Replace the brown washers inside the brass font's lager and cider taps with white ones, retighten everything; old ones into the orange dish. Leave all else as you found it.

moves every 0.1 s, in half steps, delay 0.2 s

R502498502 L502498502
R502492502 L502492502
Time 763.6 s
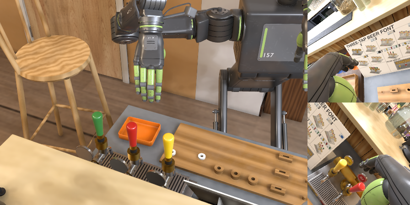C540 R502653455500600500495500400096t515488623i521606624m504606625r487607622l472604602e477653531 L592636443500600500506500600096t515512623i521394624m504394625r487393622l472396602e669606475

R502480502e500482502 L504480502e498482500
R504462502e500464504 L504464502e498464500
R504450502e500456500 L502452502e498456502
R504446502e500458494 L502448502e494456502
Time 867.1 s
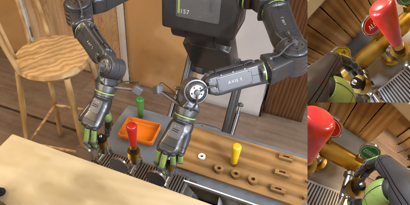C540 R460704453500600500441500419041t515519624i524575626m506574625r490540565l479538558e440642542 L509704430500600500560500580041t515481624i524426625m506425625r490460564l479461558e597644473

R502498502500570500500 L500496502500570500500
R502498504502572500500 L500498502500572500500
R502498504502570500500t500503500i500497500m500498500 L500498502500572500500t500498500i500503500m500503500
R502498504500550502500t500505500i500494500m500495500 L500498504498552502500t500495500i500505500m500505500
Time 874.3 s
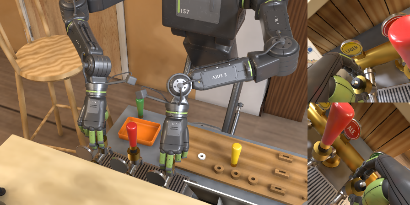C540 R460703453499600500494500400029t515525624i524569625m505569625r490541558l478541552e434643549 L509703430499600500507500600029t515476624i524432625m507431625r491459557l479460552e586643473

R500498502500428500500r499502499 L500498504502428500500
R500498502500428500500 L500498504502428498500r500498499l500499499e414504532
R502494504500452498500 L500494504502450498500
R502490504500480498500 L500490504
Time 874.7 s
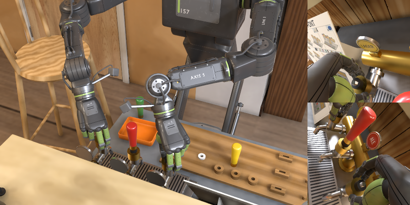C540 R459703453499600500546500411029t515525624i524569625m505569625r490542556l478542551e435647548 L509703430499600499454500589029t515476624i524432625m507431625r490459556l478459551e571646477

hold
hold
hold
R500480502 L500482504
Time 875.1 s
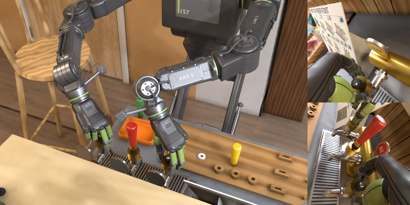C540 R459703453500600500565500424029t515525624i524569625m505569625r490543556l478542551e438649545 L509702430500600500436500577029t515476624i524432625m507431625r490457556l478458550e563645480

R500462504 L500466504
R502444504 L502452504
R504438504e498464498 L506444504
R508444508500506500500e492468506 L508436506
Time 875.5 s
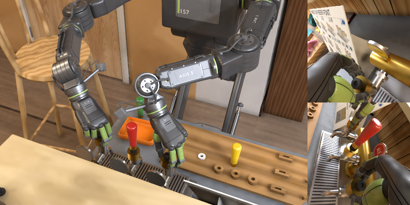C540 R459699453500600500565500424029t515525624i524568625m505569625r490543556l478542551e437647546 L508699430500600500436500577029t516476624i524432625m507431625r490457556l478458550e563643479

R511458515500512502500 L511434515500504500500
R521476529500522502500 L520432533500512500500e539462486
R530488542500532500500 L529426552500518500500e557448483
R536496550500536500500 L535424562500520500500e561432487
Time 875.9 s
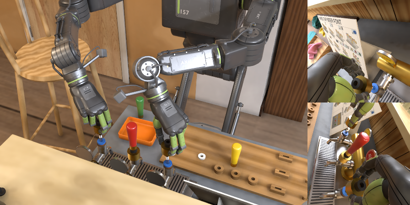C540 R460688455500600500561500421029t515525624i524568625m505569625r490543556l478542551e434641548 L509686432500600500437500577029t516476624i524432625m507431625r490457556l478458550e566637478

R538496550500538498500 L537424564500522500500e558420495
R538496544500538498500 L539428564502522500500e554410505
R538502540502538500500 L539436566502522498500e553408515
R543498528500538500500 L542444572502522498500e553410523
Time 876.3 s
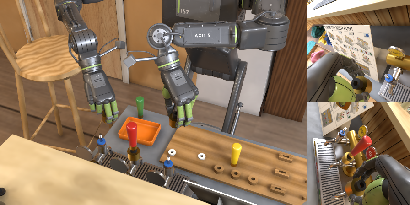C540 R466687465500600500539500408029t515525624i524568625m505569625r490543556l478542551e427636557 L515670444499600499449501586029t516476624i524432625m507431625r490457556l478458550e579623475

R547498518500538500500 L546456578502522500500e555424525
R554496509500538500500 L548472584502522500500e555438525
R554500501500538500500 L550486587502522500500e551458521
R550508495500538500500 L550498589502522500500e547478512
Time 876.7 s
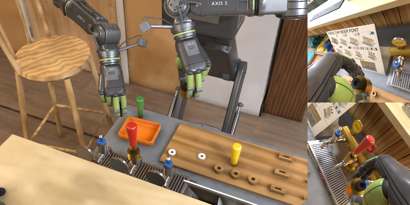C540 R475687471500600500512500401029t515525624i524568625m505569625r490543556l478542551e427633558 L524658460500600499465501594029t516476624i524432625m507431625r490457556l478458550e592604480

R542518496502540500500 L550508589502522500500e542490508
R532530500500540498500 L544528580502524498500
R522540501500538500500 L537550568502528498500
R512548503500538500500 L522574547502528500500
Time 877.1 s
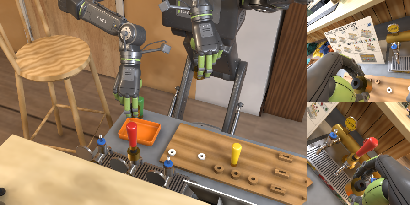C540 R486689471500600500482500402029t515525624i524568625m505569625r490543556l478542551e434632548 L534657479499600499481501598029t516476624i524432625m507431625r490457556l478458550e602597483

R508552504500538500500 L513588525502524500500
R506554504500536500500t502528490i497484495m501486495 L505596512502522500500
R506554504500536500500 L504596508500520500500
R508556506500538500500 L504596506500520500500
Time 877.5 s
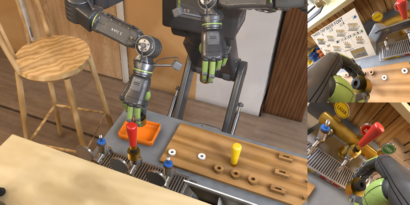C540 R489700471500600500455500411029t515525624i524568625m505569625r490543556l478542551e440639541 L540673489500600500501500600029t516476624i524432625m507431625r490457556l478458550e605604480

R508554508500538502500 L504596506500522500500
R506554506500538502500 L502596506500522502500
R506554506500538500500 L502596506500522502500t501470490e497566490
R506554506500538500500 L502596506500520500500e494562492
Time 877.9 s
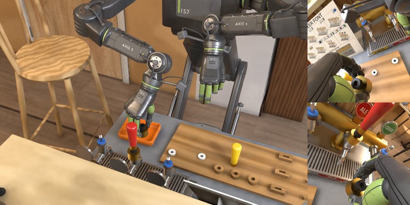C540 R491713472500600500431500427030t515524624i523568625m507569625r490543556l478542551e447648536 L540695490500600500517500599029t516476624i524432625m507431625r490457556l478458550e603619475

R506554506500536500500 L502594506500520500500e508576494
R506552506500534500500e522524495 L502588506500520502500e522588501
R506544504498530502500e537532490 L502574504498518502500e530582507
R506530502500524502500e532530494 L502550504498512500500e526560509
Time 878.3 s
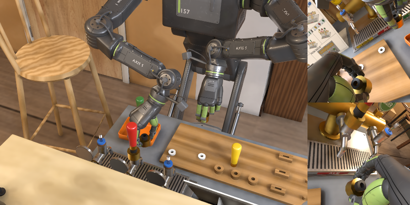C540 R492725473500600501413501450030t515524624i523568625m507569625r490543556l478542551e456658533 L541717491500600501533499595029t515476624i524432625m507431625r490457556l478458550e603635473

R504518504500514500500 L500528502500506500500e516534507
R500508504500506500500 L498514502
hold
R498496502t504529490i498485496 L500496502498500502500
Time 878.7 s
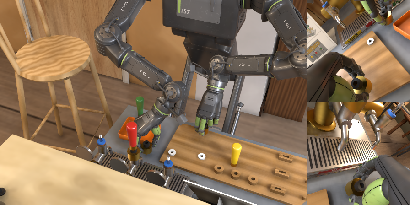C540 R493733473500600500406500466030t515524624i523568625m507569625r490543556l478542551e462663531 L541730491500600501542499591029t515476624i524432625m507431625r490457556l478458550e608648474

L500496502
L500496502500500500500
hold
hold
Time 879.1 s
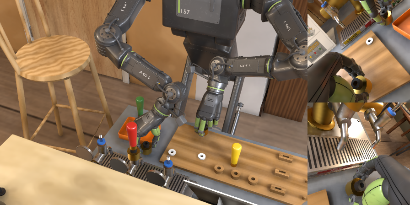C540 R493733473500600500406500467030t515524624i523568625m507569625r490543556l478542551e462663531 L541730491500600500542500591029t515476624i524432625m507431625r490457556l478458550e609649475

L500498502
hold
hold
R498498502 Lt503470490
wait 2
R500498502
hold
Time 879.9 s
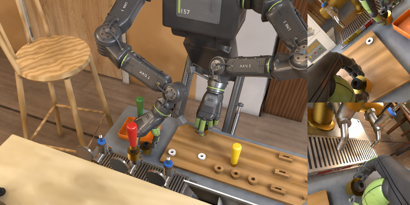C540 R493734473500600500406500467030t516524624i523568625m507569625r490543556l478542551e462663531 L541730491500600500542500591029t515476624i524432625m507431625r490457556l478458550e609649475

R500500502 L498502502
R500508502 L498508502
R500514502 L500512502
R500514502 L500514504
R500510502 L500512504e506518504
hold
